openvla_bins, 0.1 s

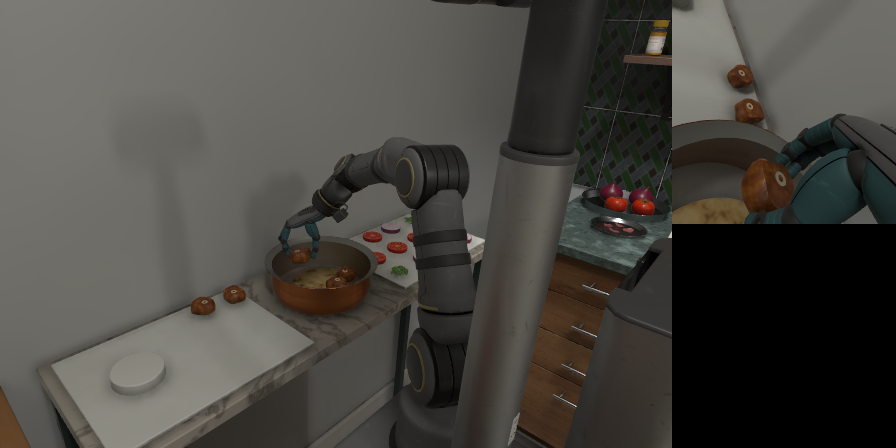R -80 62 1041, -4 91 40, -99 -10 14, 42, tips 13 10 105, 17 65 106, 4 64 105. Base. Camera 586, 2 -92 -40

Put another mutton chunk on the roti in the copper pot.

128 134 130 128 128 128 87 128 128 128 128 128 128 128 128 128 128 128 128
